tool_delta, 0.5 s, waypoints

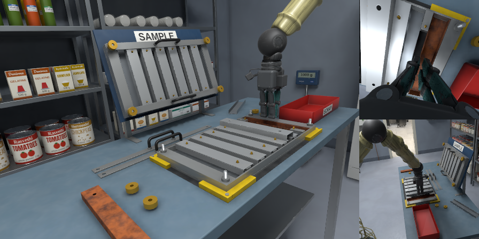R 295 225 754, -1 100 0, 76 0 65, 9. Base. Camera 295, -2 29 96, 100 8 0

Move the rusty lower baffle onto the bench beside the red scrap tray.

R500501539500500500501 B500500500
